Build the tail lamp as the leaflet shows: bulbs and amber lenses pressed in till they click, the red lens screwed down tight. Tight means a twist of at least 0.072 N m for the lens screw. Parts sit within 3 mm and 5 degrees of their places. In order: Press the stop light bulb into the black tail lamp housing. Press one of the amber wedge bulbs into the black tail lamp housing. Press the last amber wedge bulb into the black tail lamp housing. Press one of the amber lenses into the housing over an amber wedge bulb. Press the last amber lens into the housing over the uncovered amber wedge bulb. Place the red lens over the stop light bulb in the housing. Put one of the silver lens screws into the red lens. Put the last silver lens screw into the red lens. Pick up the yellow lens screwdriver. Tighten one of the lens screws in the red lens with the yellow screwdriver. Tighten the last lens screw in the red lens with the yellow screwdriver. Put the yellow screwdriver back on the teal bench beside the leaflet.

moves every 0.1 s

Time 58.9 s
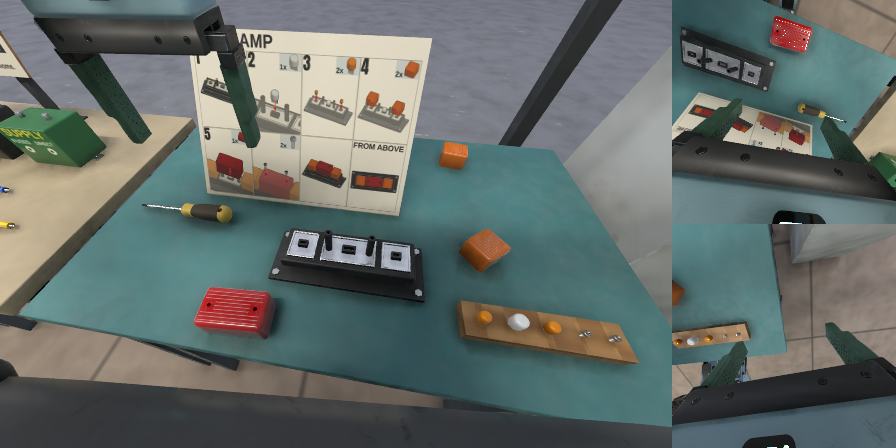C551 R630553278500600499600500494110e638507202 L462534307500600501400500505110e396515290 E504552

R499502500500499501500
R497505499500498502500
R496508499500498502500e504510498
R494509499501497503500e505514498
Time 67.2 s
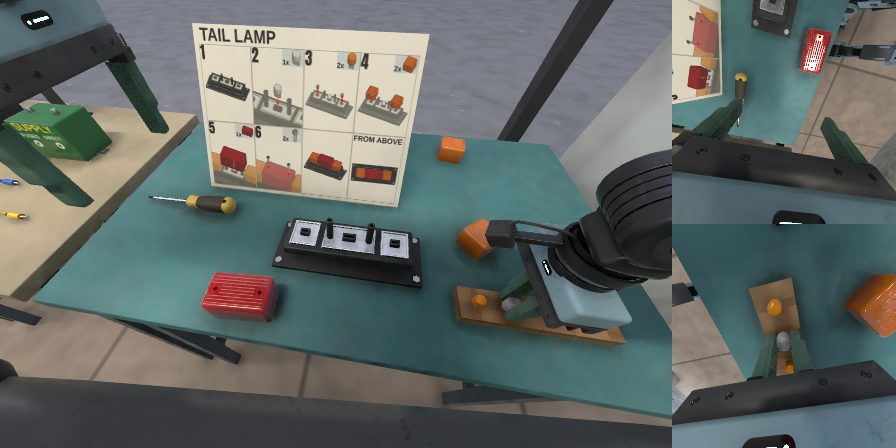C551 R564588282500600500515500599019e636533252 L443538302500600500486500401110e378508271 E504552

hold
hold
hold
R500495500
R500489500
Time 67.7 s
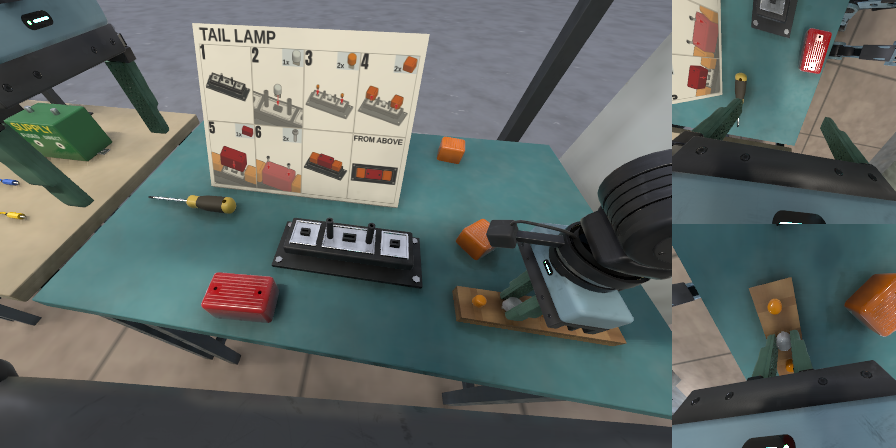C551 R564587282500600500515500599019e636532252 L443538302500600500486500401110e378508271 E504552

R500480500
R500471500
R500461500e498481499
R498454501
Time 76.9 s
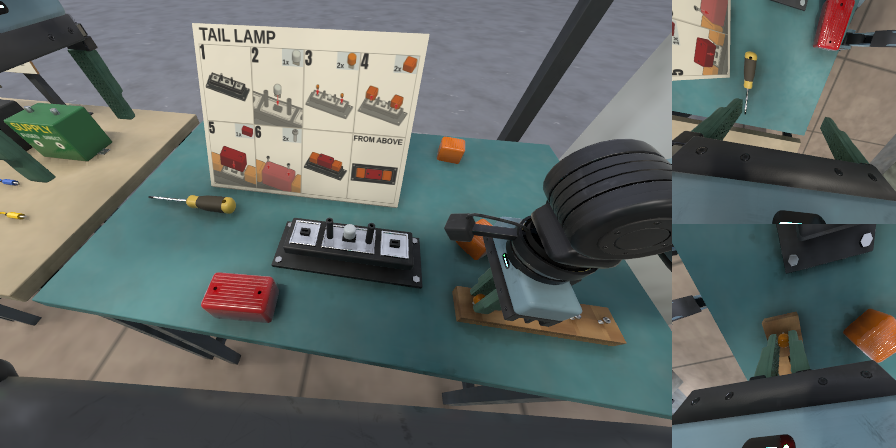C551 R553587283500600500515500599015e628530264 L429538310500600500486500401110e372512267 E504552

R500481500
R500473500
R500462500e499480497
R498454501e496474498
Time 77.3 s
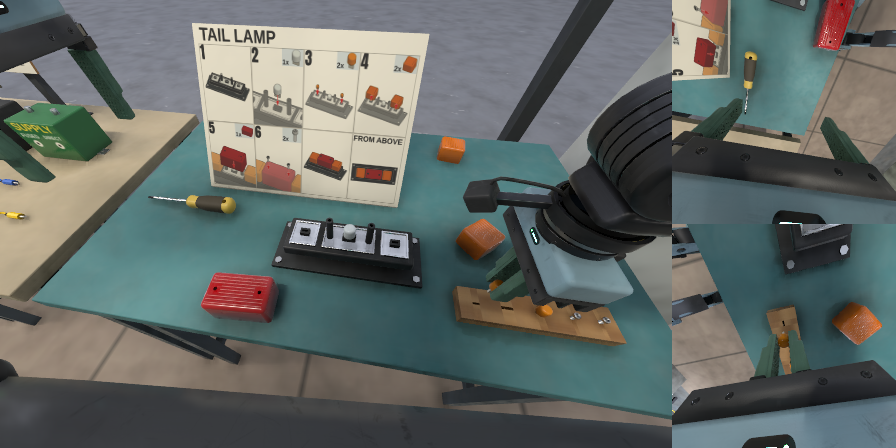C551 R553573283500600500515500599015e628524263 L429538310500600500486500401110e372512267 E504552

R488457505
R475466510
R463481515
R455494519
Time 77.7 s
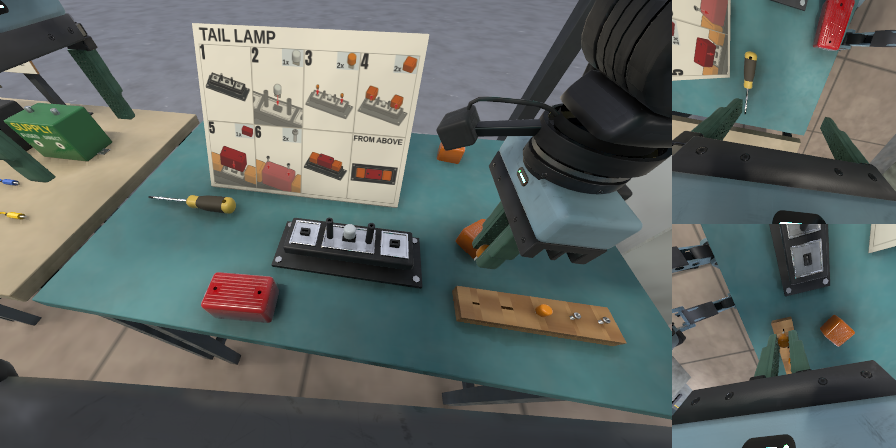C551 R541560289501600500515500599015e618515271 L429538310500600500486500401110e372512267 E504552

R452500520e458491532
R453501520e458491527
R453500520e456493524
R452500520e454496522
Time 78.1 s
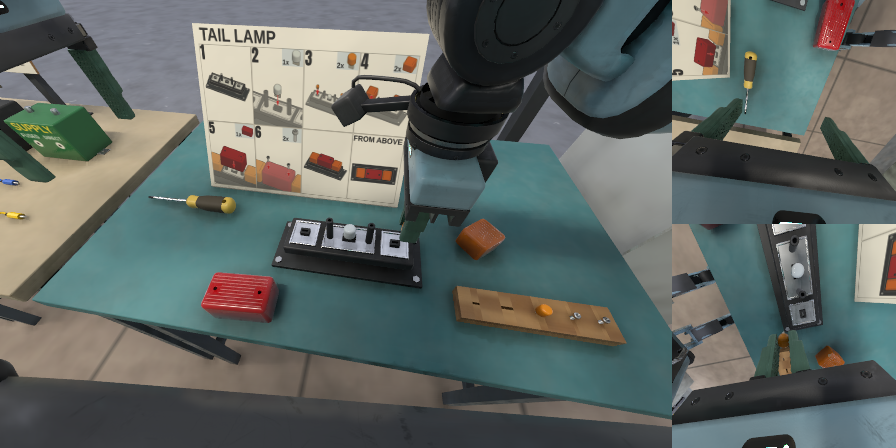C551 R522560296501600500515500599015e598511283 L429538310500600500486500401110e372512267 E504552

R452500520e454498519
R453501521e454498515
R453501521500500501500e454500512
R453501520e454501509
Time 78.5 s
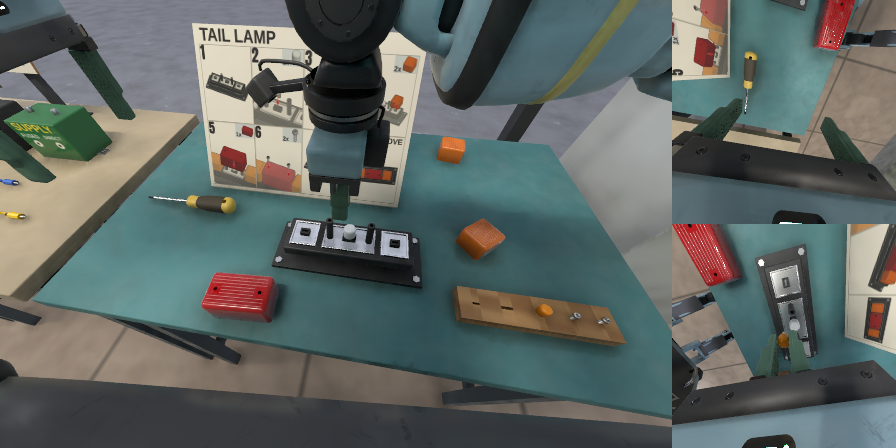C551 R499561306501600499515501599015e577511290 L429538310500600500486500401110e372512267 E504552

R459508518
R467517515
R481525509
R493530504
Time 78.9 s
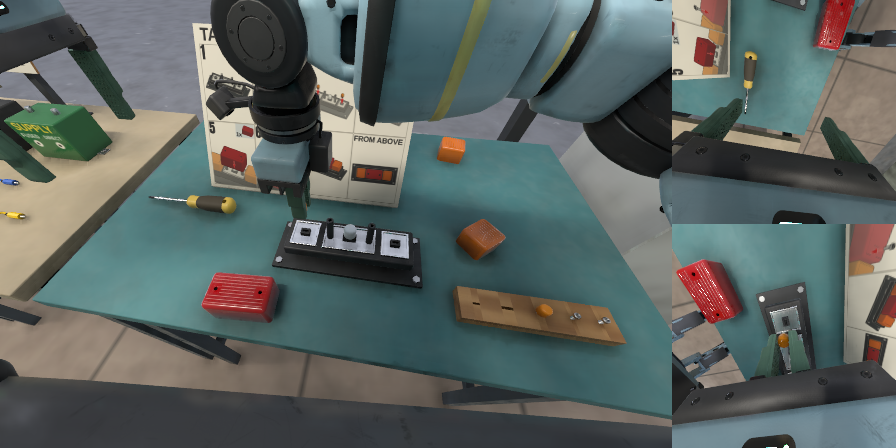C551 R487569311501600500515500599015e562515293 L429538310500600500486500401110e373512267 E504552

R500528502
R500520501
R500511500
hold
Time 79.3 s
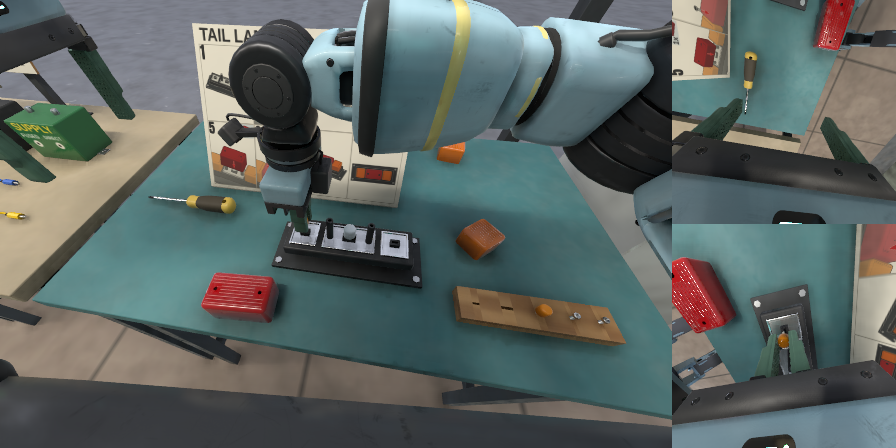C551 R486576311500600500515500599015e562520294 L429538310500600500486500401110e372512267 E504552

hold
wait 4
R501501501500500501500
R501502502
R501504502e501500500
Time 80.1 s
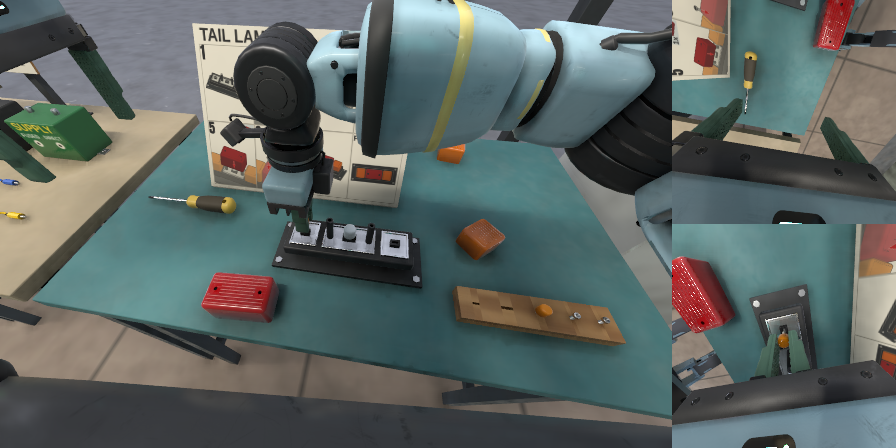C551 R487577311499600500515500599015e563520295 L429538310500600500486500401110e372512267 E504552

R500504501e500500500
R500505500e500500500
R500507499
R500507500 L500500500
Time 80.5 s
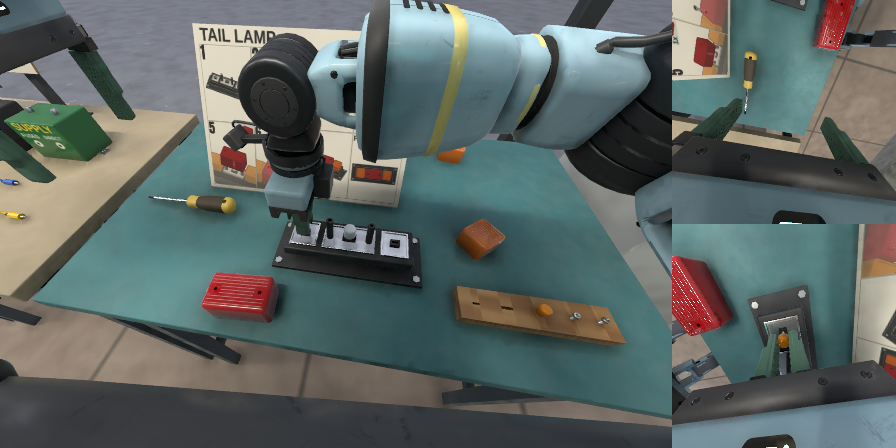C551 R487579312499600500515500599015e563520295 L429538310500600500486500401110e372512267 E504552

R501506500
R501504500
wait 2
R501500500
R500499500
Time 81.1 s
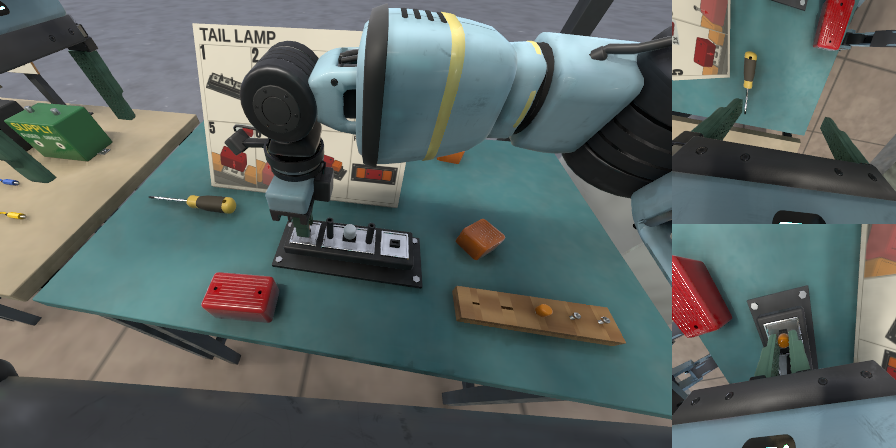C551 R487580312499600500515500599015e563521295 L429538310500600500486500401110e372512267 E504552

R500498499
hold
hold
R501499499499500500515
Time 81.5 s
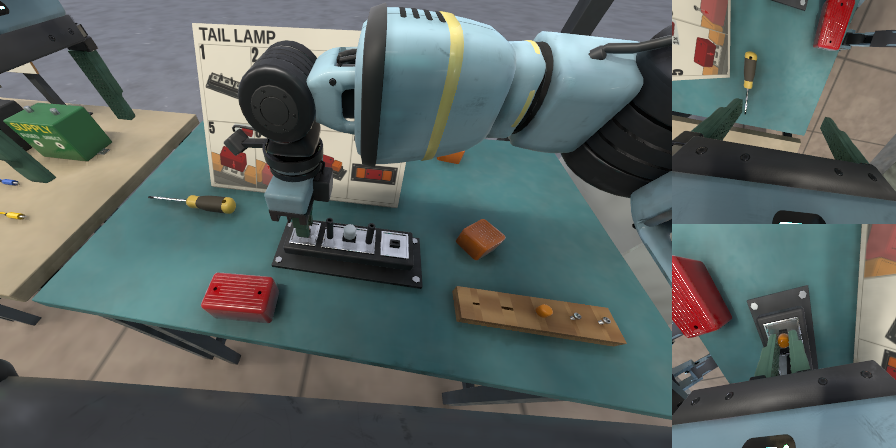C551 R487580311499600500515500599015e562521295 L429538310500600500486500401110e372512267 E504552

R501498499499500500513
R500487500500500500500
R501476500
R510468496
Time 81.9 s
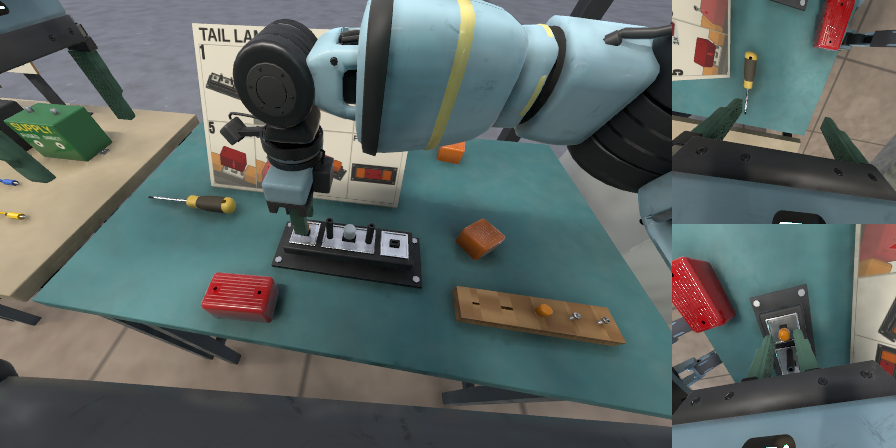C551 R487575311499600500515500599028e563519294 L429538310500600500486500401110e372512267 E504552

R522466492e522479493
R535478487
R545492484500500500504
R549499483
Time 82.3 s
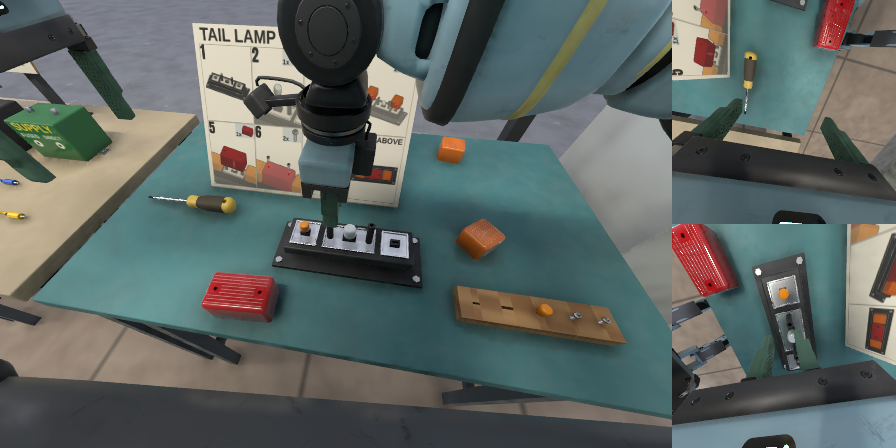C551 R501565306499600500515500599032e577513291 L429538310500600500486500401110e372512267 E504552

R549501482500500500497e549501486
R549501482e548500482
R549500482e547502479
R549501482e545506477
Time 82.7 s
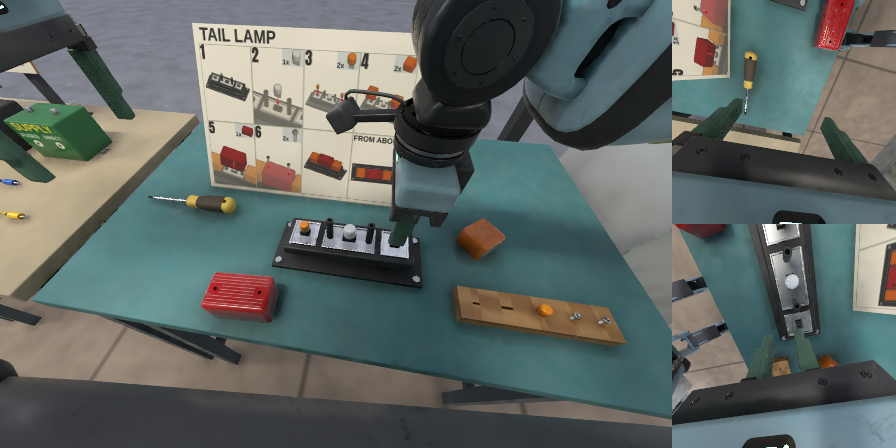C551 R523565299499600500515500599029e599514284 L429538310500600500486500401110e372512267 E504552

R549501482500500499500e544505473
R549501482
R550501482
R550501483
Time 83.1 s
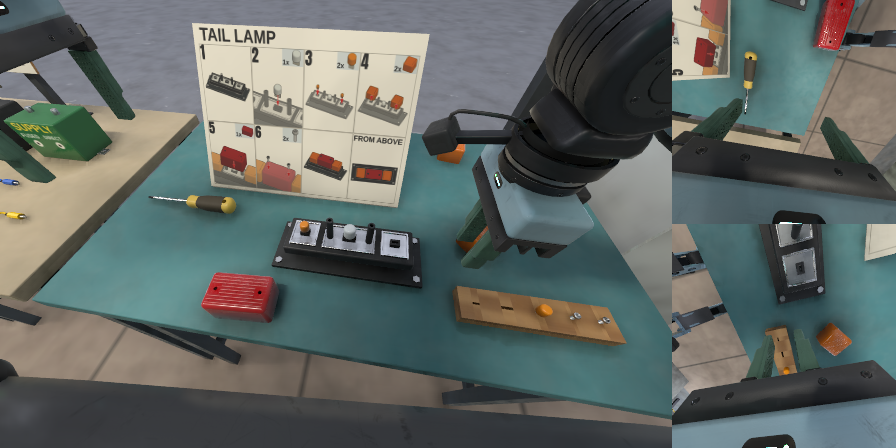C551 R542565292499600501515500599029e619517270 L429538310500600500486500401110e372512267 E504552

R549500483499500499504
R549500482e534511455
R548502482500500499500e530511452
R541509485500500499497e526515456
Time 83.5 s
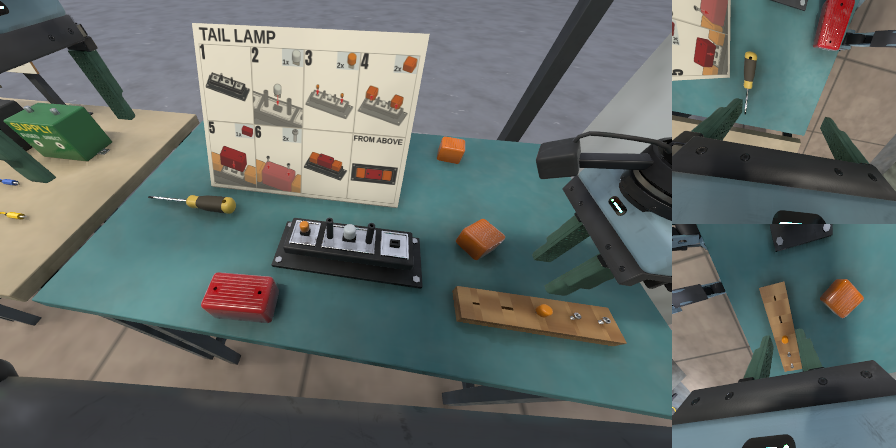C551 R566565283499600500515500599033e635523250 L429538310500600500486500401110e372512267 E504552

R533517489
R519526494
R507531498
R501527500
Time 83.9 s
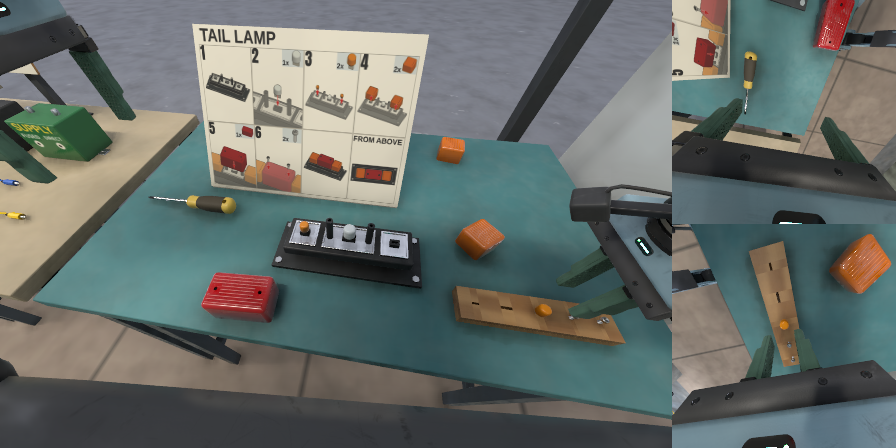C551 R575574280499600500515500599030e641530240 L429538310500600500486500401110e372513267 E504552

R500520500
R500511500
hold
hold
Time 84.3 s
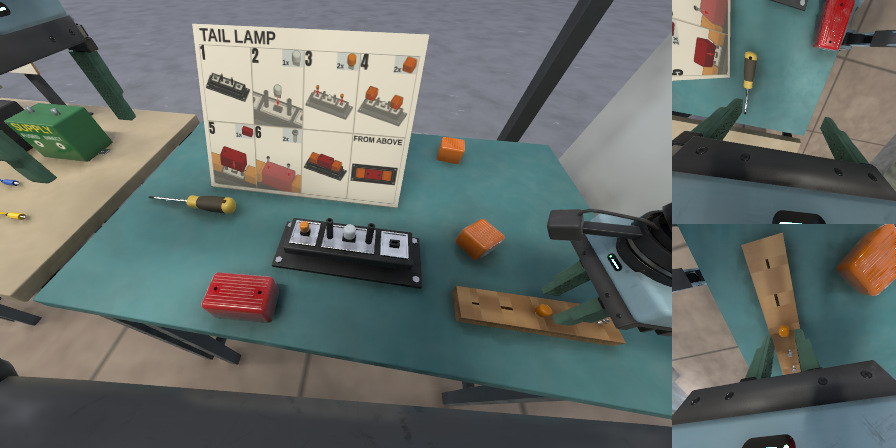C551 R575582280500600500515500599030e641532239 L429538310500600500486500401110e372513267 E504552

hold
hold
R500506500
R500512501500500500497
R500515501500500500507
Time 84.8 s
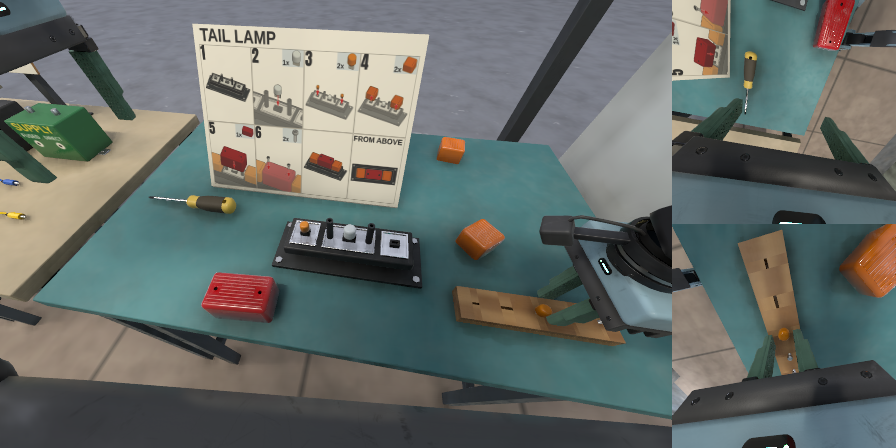C551 R575585280500600500515500599027e641533239 L429538310500600500486500401110e372513267 E504552

R500515500
R500510500
R500503500
hold
R499500500500500500496
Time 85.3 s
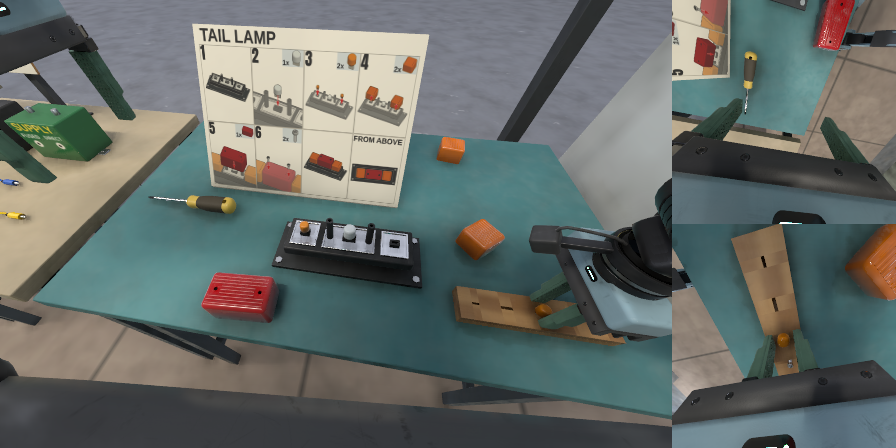C551 R575588280500600500515500599027e641535239 L429538310500600500486500401110e372513267 E504552

hold
R500500500
R500500500500500500488
hold
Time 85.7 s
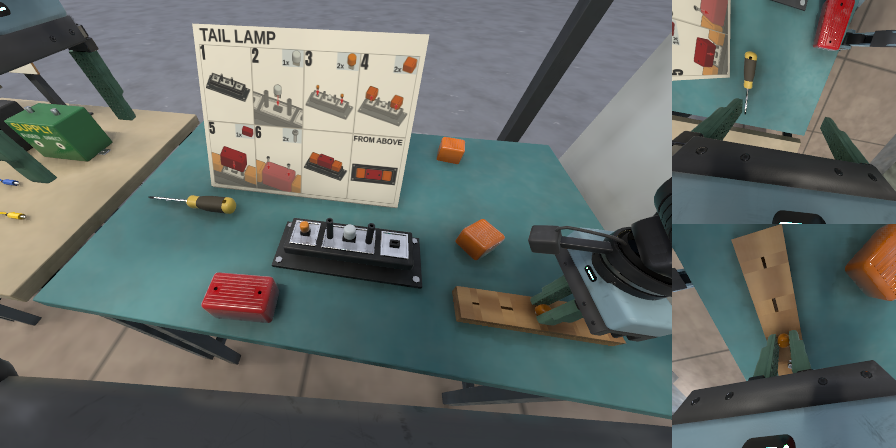C551 R575588280500600500515500599016e641535240 L429538310500600500486500401110e372513267 E504552

R500501500
hold
R500501500500500500495
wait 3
R500495500
R500489500
R496484502e497490506 Le500501500
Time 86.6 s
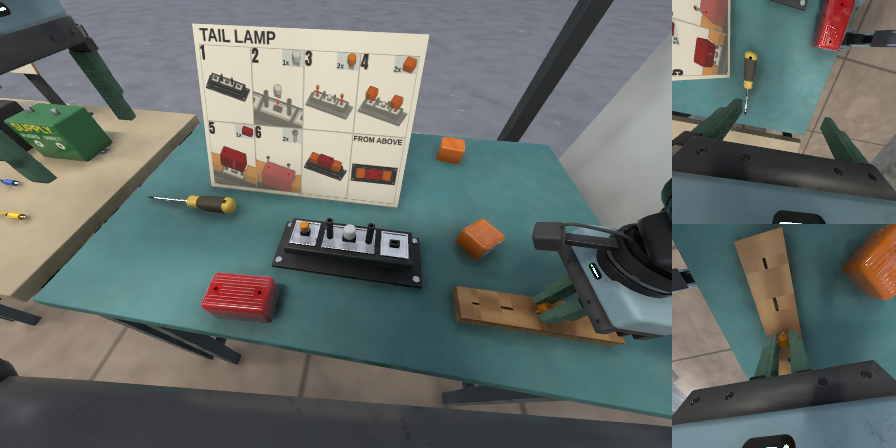C551 R575586280500600500515500599015e641534240 L429538310500600500486500401110e372513267 E504552

R489481506
R475483513
R463487519
R457490522
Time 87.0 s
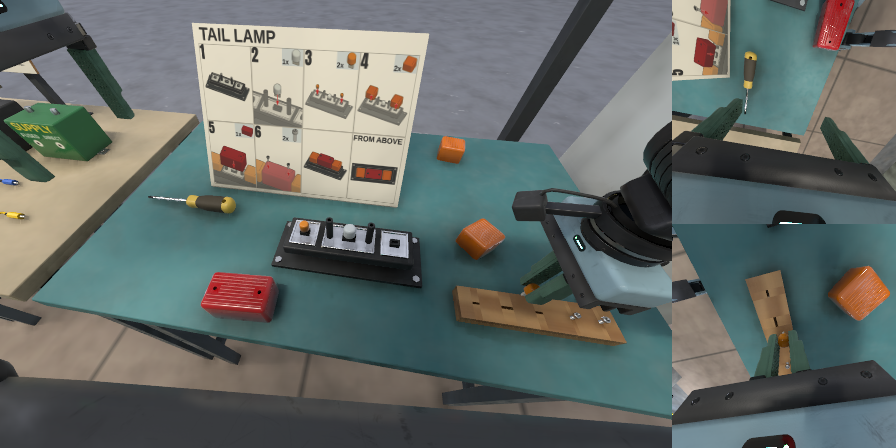C551 R565579285500600500515500599015e635528253 L429538310500600500486500401110e372512267 E504552

R456491522
R457492522e466486541
R457492521
R457492521
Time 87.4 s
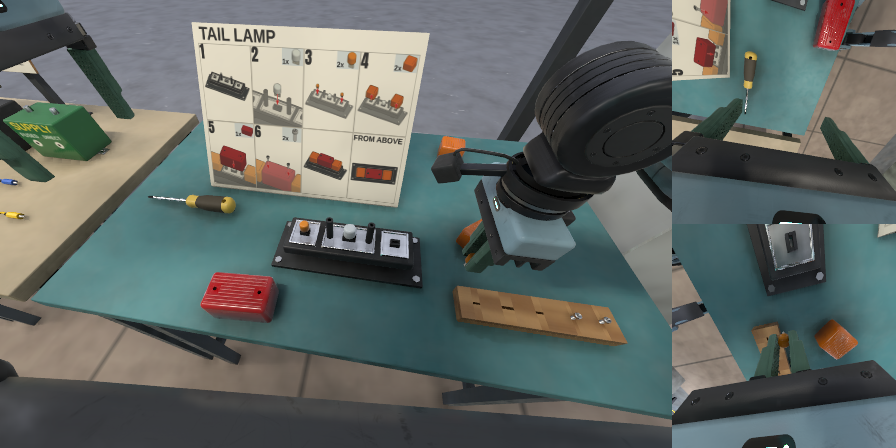C551 R546575295501600500515500599015e619522272 L429538310500600500486500401110e372512267 E504552

R457493522
R457495522
R461498520
R474505514e476499514
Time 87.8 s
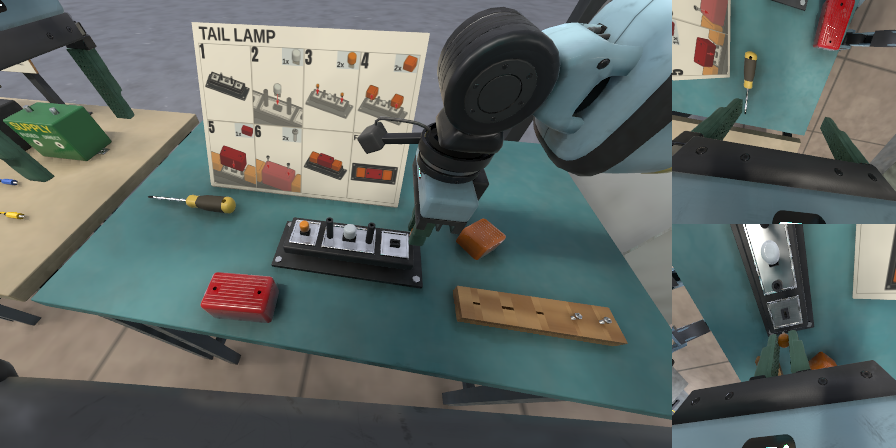C551 R527573304501600500515500599015e602520284 L429538310500600500486500401110e372512267 E504552

R488511507e490501506
R497508502
R500503500500500501500
hold
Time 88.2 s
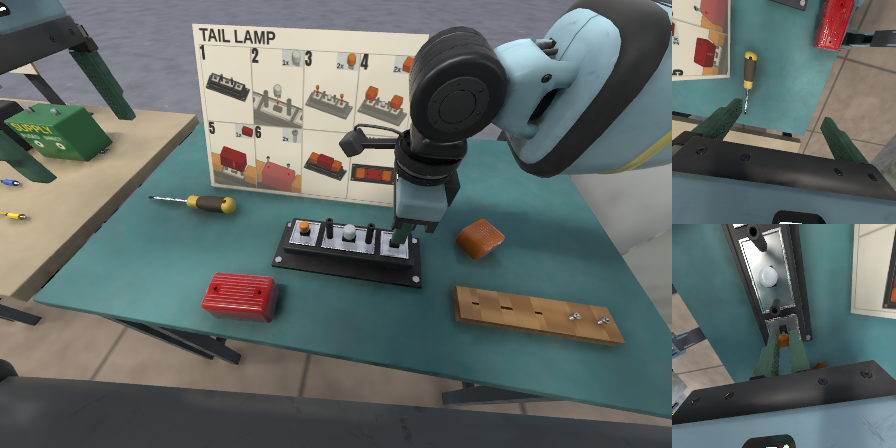C551 R524576306500600500515500599015e599521286 L429538310500600500486500401110e372513267 E504552

hold
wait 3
R500501500
R500503500
R500504500
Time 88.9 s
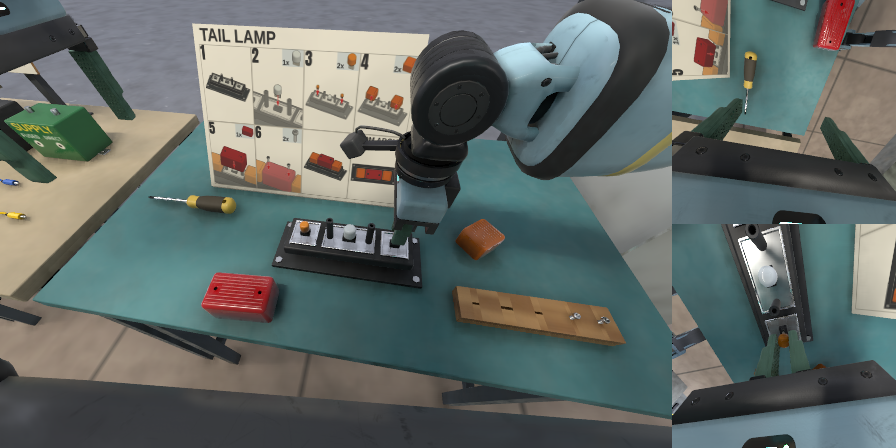C551 R524577306500600500515500599015e599522286 L429538310500600500486500401110e372513267 E504552

R500504500
R500505500
R500506500
R500507500
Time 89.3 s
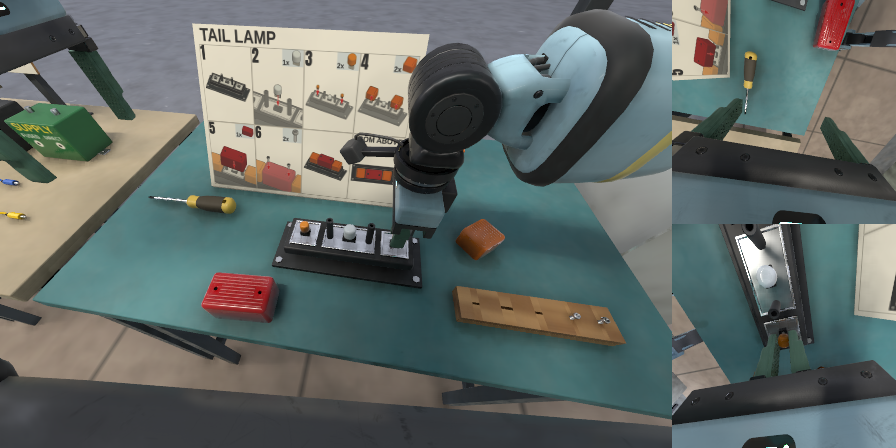C551 R524579306500600500515500599015e599523286 L429538310500600500486500401110e372513267 E504552

R500507500
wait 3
R500501500
R500499500
R500498500
hold
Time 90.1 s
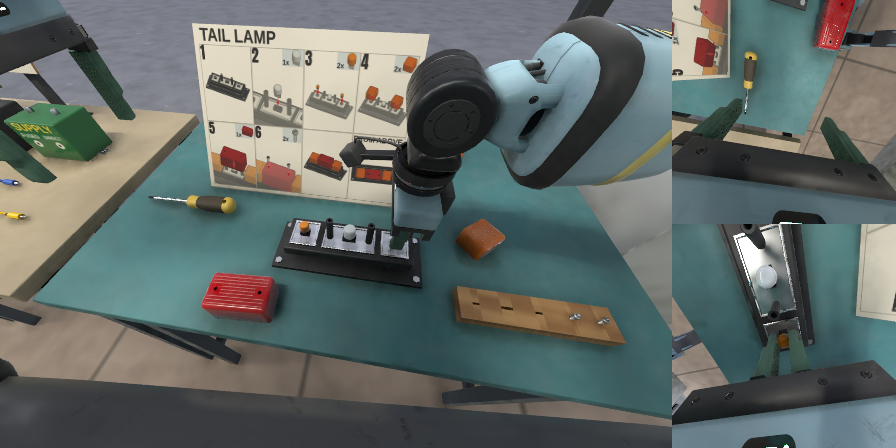C551 R524580306500600500515500599015e599524286 L429538310500600500486500401110e372513267 E504552

hold
R500499500501500500515
R500498500501500500513
R503490500500502500500
R508483501499505500515
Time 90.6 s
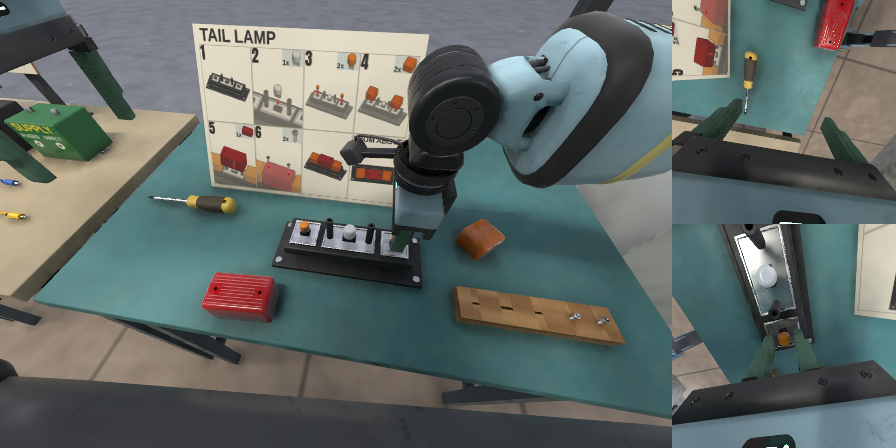C551 R524578306500600501516499599028e599523286 L429538310500600500486500401110e372513267 E504552

R521483505500513500500
R536488508500522500524
R544495510500527500500e532497478
R545499510499528500514e531499477
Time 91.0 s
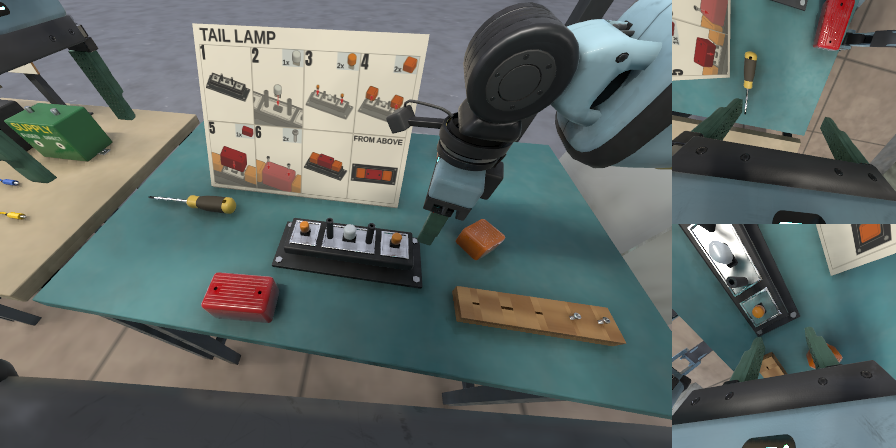C551 R535573308500600501539499592057e610521279 L429538310500600500486500401110e372513267 E504552

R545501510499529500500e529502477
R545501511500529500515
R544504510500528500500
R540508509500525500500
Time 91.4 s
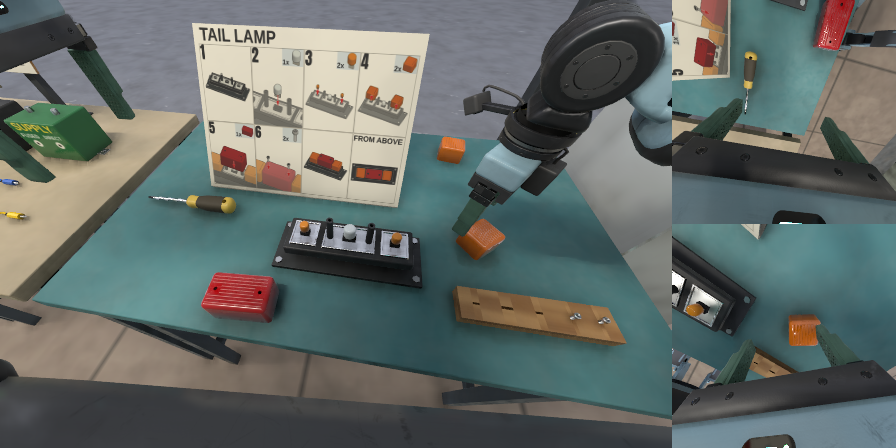C551 R558573314499600500578500562085e621522269 L429538310500600500486500401110e372512267 E504552

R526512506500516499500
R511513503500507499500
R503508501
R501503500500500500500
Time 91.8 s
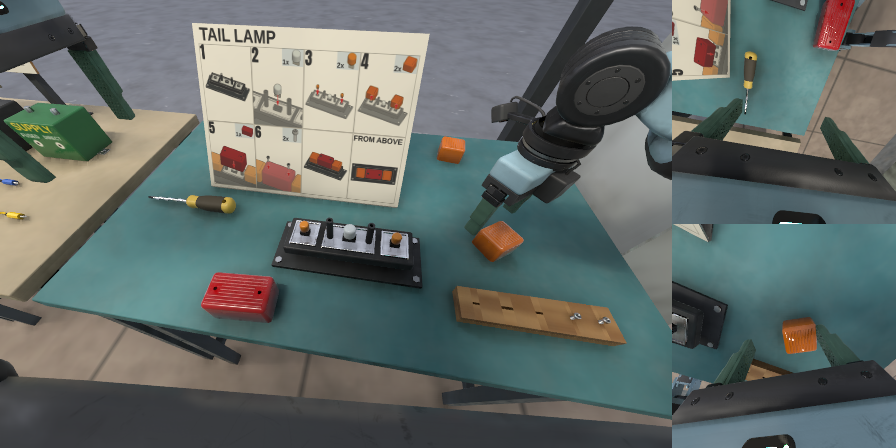C551 R565578315500600500587500550085e625525266 L429538310500600500486500401110e372512267 E504552

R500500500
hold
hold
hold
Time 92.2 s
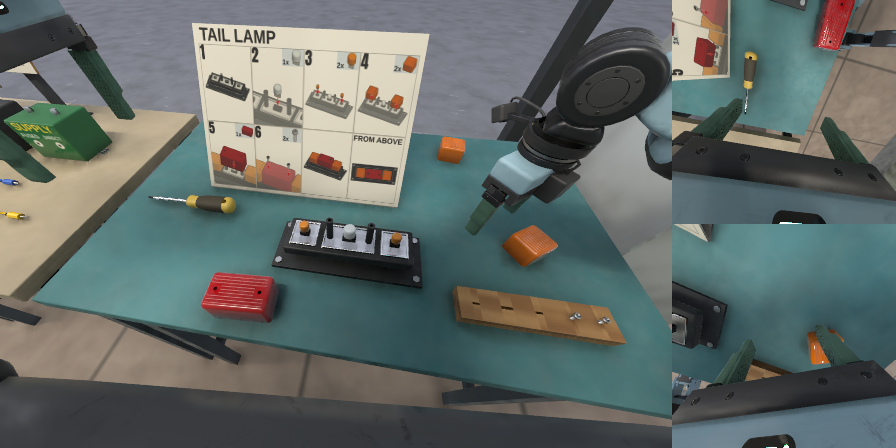C551 R565578315500600500587500550085e625525266 L429538310500600500486500401110e372512267 E504552

R511502497500503500500
R523503493500505500500e514500482
R528503491500506500500
R525502493500506500500
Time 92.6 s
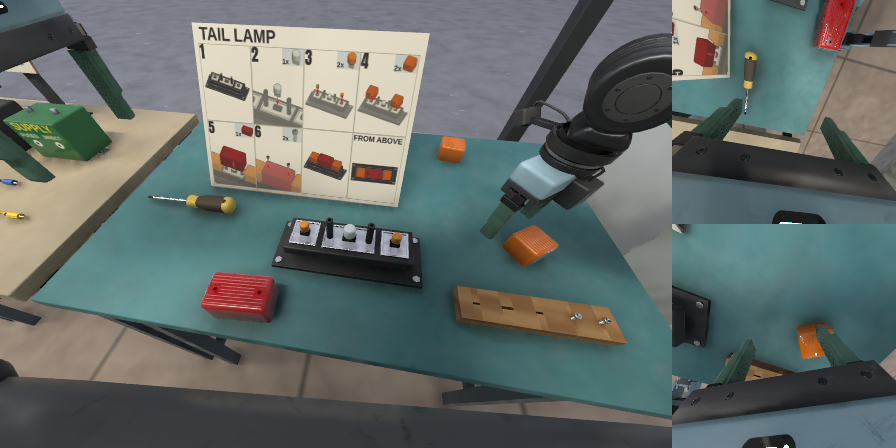C551 R573579313500600500590500544085e630526260 L429538310500600500486500401110e372512267 E504552

R515502496500504500500
hold
hold
hold
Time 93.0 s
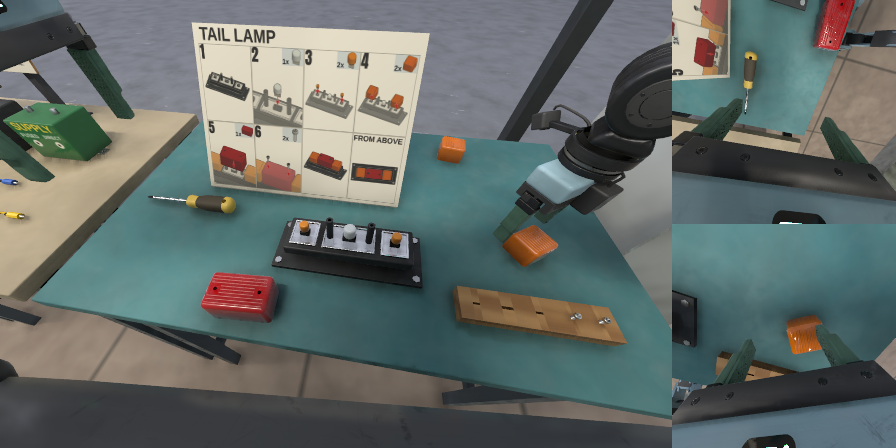C551 R577579312500600500591500541085e632527257 L429538310500600500486500401110e372512267 E504552

hold
R509500498
R519500497
R522501496
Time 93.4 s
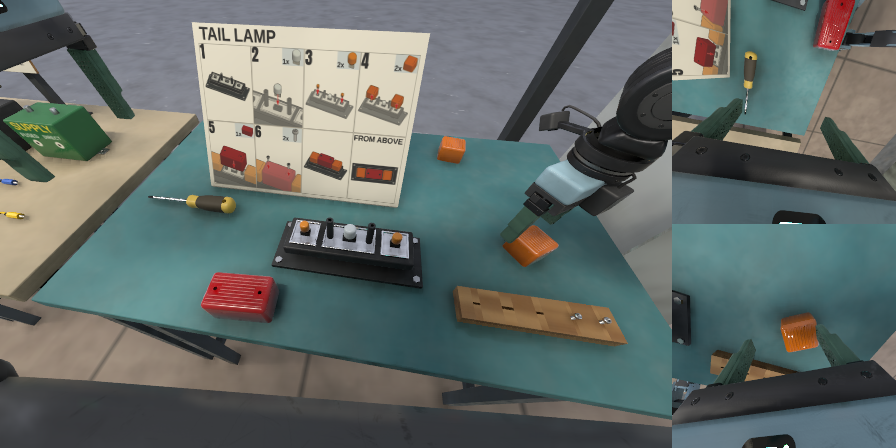C551 R581579311500600500591500541085e634527255 L429538310500600500486500401110e372512267 E504552

R520501496
R512500497
hold
hold
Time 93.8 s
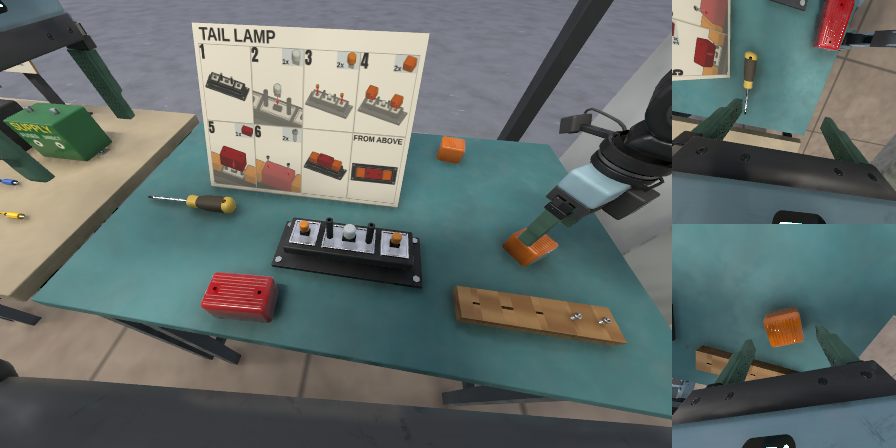C551 R586579310500600500591500541085e636528251 L429538310500600500486500401110e372512267 E504552

R500500501
hold
hold
hold
R500507500
